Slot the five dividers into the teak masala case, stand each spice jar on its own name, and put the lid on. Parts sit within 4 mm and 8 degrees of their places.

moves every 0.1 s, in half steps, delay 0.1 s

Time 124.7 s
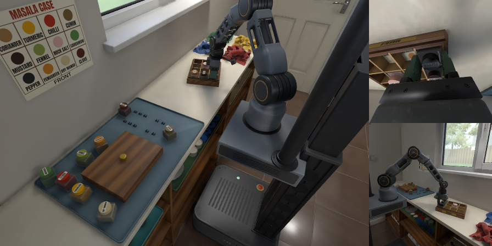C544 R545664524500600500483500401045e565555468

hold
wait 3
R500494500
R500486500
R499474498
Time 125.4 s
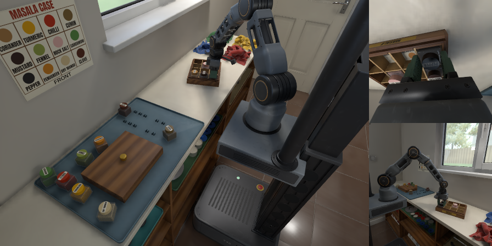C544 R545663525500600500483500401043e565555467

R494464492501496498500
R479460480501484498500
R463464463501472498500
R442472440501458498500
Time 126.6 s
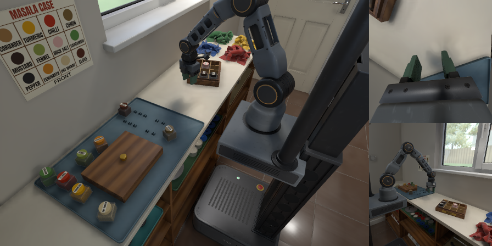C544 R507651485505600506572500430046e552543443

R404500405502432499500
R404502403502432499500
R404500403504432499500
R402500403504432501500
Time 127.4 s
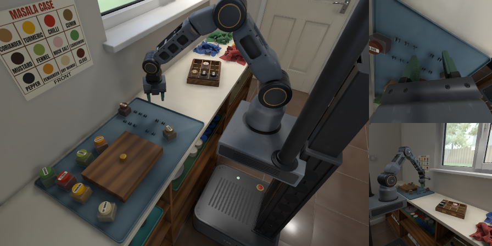C544 R464650443496599515596499529049e533550424

R402504403503432503500
R400506402503432503500
R400508402503432505500
R402508403501432504500
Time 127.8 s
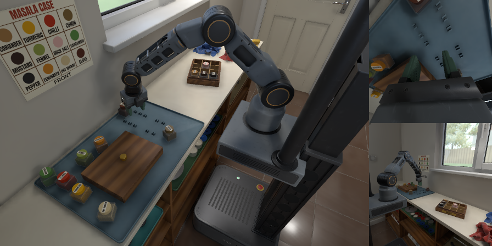C544 R446651425489598514575499566052e525557417

R402508403501432504500
R406510406500436506500
R413516410500442506500
R427520426501454504500
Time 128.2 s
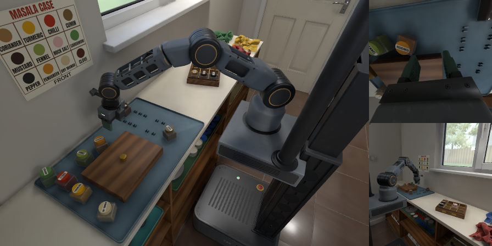C544 R427653405481598508536500593052e516570409

R443522445501468504500
R464520465499484504500
R480516482498494501500
R491508493
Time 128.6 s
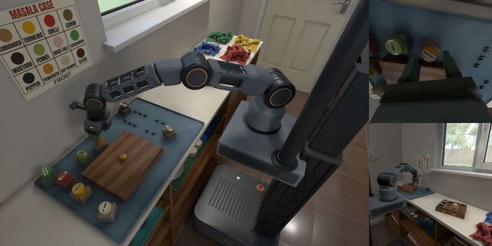C544 R416657394478598504517500598052e509587404

hold
hold
hold
R499508502
R499514502500500500495
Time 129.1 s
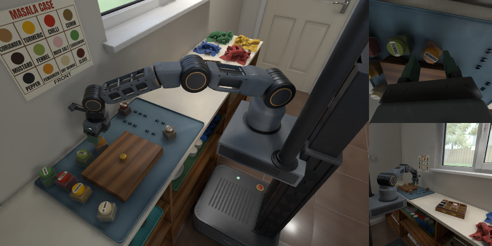C544 R416658394478598504517500599052e508590404

R499522502
R500524500500500500493
R500522500
R500516500
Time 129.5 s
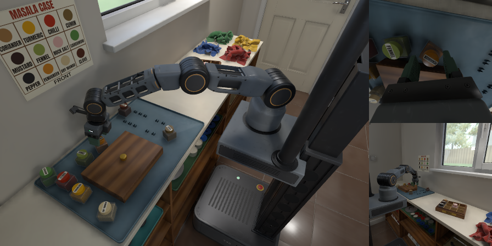C544 R416662394478598504517500599052e508592404

R500510500
R500504500502500501481
hold
hold
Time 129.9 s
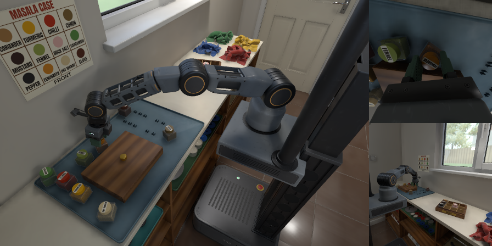C544 R416664394478598504517500599037e507593404

hold
hold
R500490500
R500478500
R502460501
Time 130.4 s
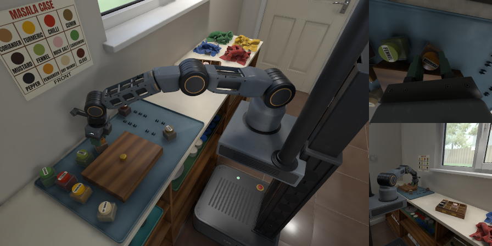C544 R415663394478597504517499599035e507593404

R503446503
R511434513498506499500
R522436527498512499500
R541448549500522500500
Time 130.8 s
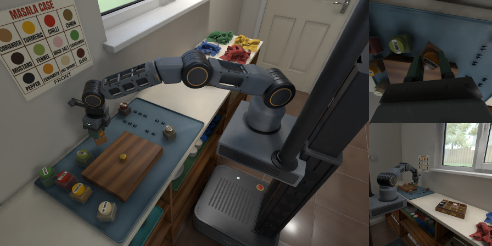C544 R417652396478597504520500598035e509586404

R558464568500532500500
R576478585500540500500
R586486596501544498500
R590492602501548498500
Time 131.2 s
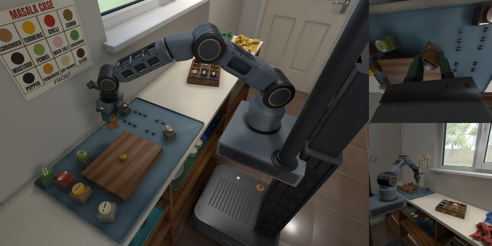C544 R433645413480597510546500589035e521562412

R590492604501548498500
R592494604501548498500
R590494604501548498500
R590496602501548498500
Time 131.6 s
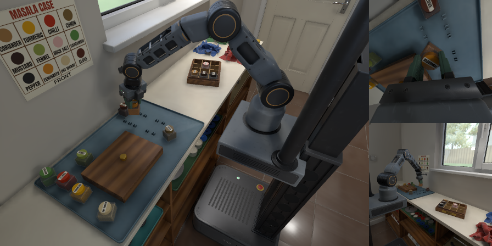C544 R449643432484597515571500571035e529553418

R590496602501548498500
R592498602500548500500
R590498604500548500500
R590500604501548498500
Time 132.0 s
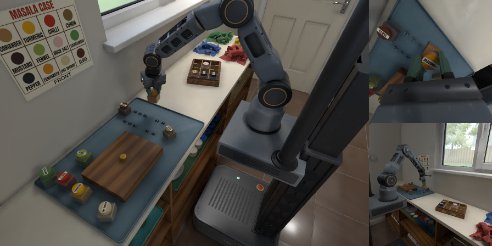C544 R471643456490598520592501539035e542544427

R590500604501548498500
R592500602502548499500
R592498602502548499500
R590498602501548498500
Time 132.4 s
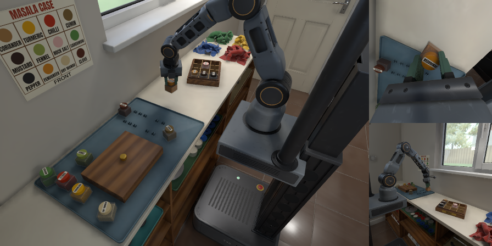C544 R488643474497597522600500510035e548542432

R590500604501548498500
R590500604500548500500
R590502604500548500500
R590504604501548498500
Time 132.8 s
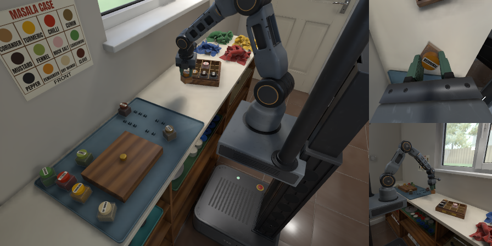C544 R507643495505598521597500475035e554541439

R592506602501550498500
R592506602502548499500
R590506602502548499500
R588508601501546498500
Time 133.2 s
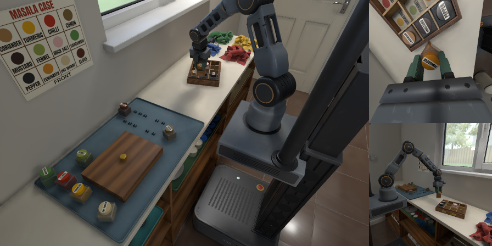C544 R526644515512598518582500443035e558544449

R585508598500544500500
R574510585500536500500
R560512568501528498500
R539510546501518498500
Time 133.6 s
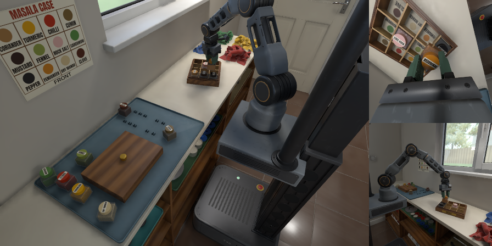C544 R543646534517598513563499422035e562550461

R522508527
R509504513502502501500
R503502505
hold
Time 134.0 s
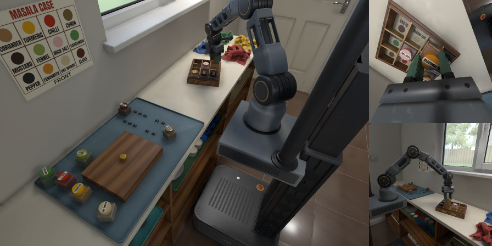C544 R547647539518597513558500418035e564553465

hold
R500506500
R500516500
R499526502
R499534502
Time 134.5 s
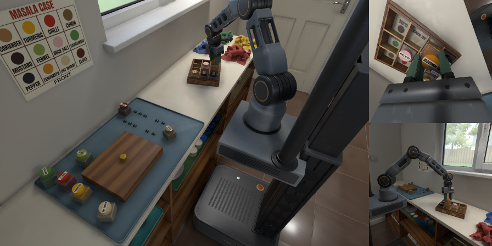C544 R547649539518597513558500418035e564554466

R500538500
R500538500
R500538500
R500536500
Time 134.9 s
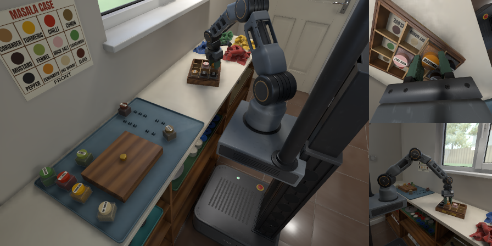C544 R547657539518597513558500419035e563557469

R500530500
R500520500
R500510500
R500504500500500500510
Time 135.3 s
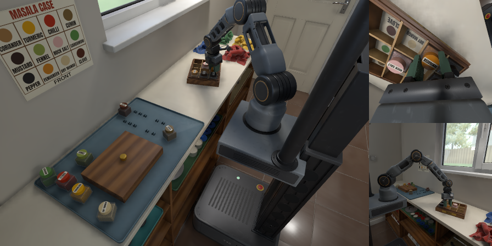C544 R547663539518597513558500419035e562560472

R500500500500500500508
hold
hold
hold
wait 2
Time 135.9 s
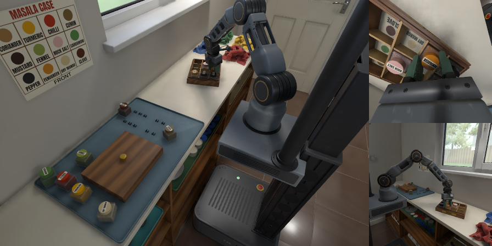C544 R547663539518597513558500419043e562560472

hold
R500494500
R499486498
R496474493
R491468481498498499500
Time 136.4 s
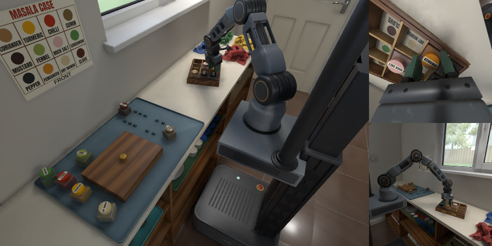C544 R547662539518597513558500419043e562559471

R480466459498496501500
R467470433497494503500
R453480406496494505500
R444488387496492505503
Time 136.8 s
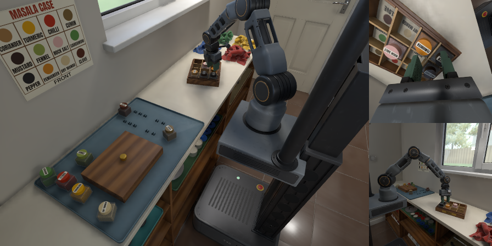C544 R542655528516598512561500420043e561551461

R438492377495490505500
R437494375494490507500
R437496375494492507500
R437494375494492507500
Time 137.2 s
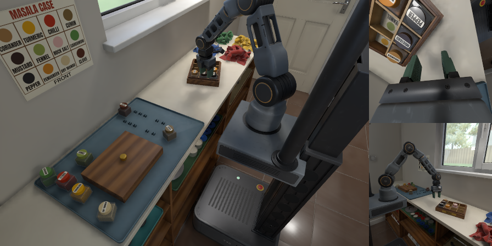C544 R529653503512599510566500425046e558543448

R438494373492490506500
R438496373492490506500
R438498373492490506500
R438498373494490507503
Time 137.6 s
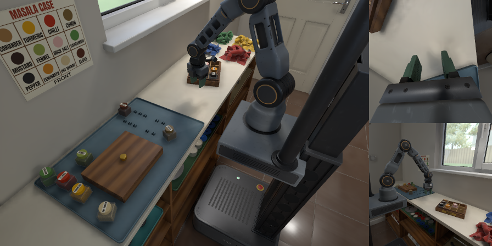C544 R516652477507599507571500429046e556539436

R436498372494490507500
R436500372492492506500
R436500372492492506500
R438500373492490506500
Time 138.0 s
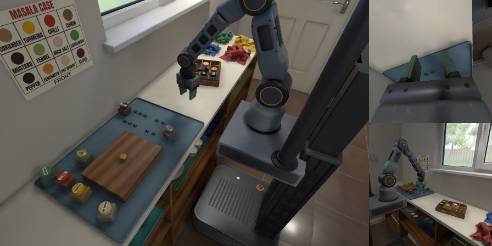C544 R503652450503600504575500434049e553538426

R438500373492490506500
R438500373492490506500
R436500372492490506500
R436498372491490504503
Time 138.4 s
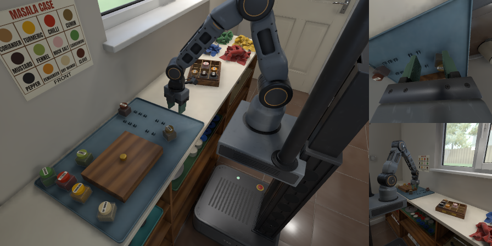C544 R491652424499600500580500440049e547540417

R436500370491490504500
R436500370492490506500
R436502370492492506500
R436502372492492506500
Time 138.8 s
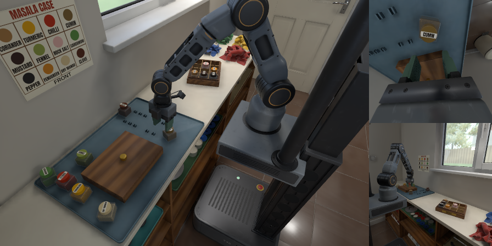C544 R478651398496600495584500445052e540544408

R438504373491490504500
R438504371491490504500
R438504373493490504500
R436506370492490506500
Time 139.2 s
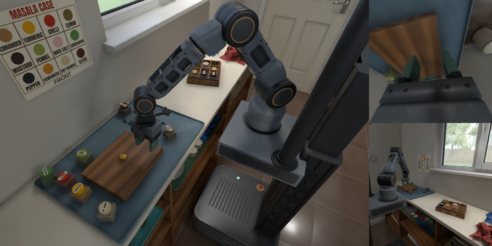C544 R465652372494599489587500451052e531553397

R436506370490490506500
R438506373491490504500
R439508375493490504500
R444512381493492504500
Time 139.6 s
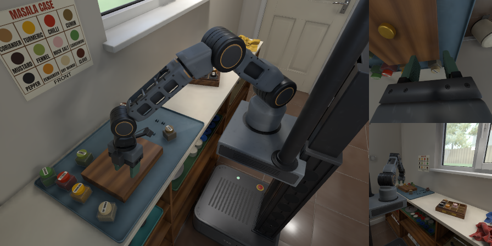C544 R453653349493599484590500457052e525564388

R451516399493494504500
R460518420495496503500
R475516449
R487514472
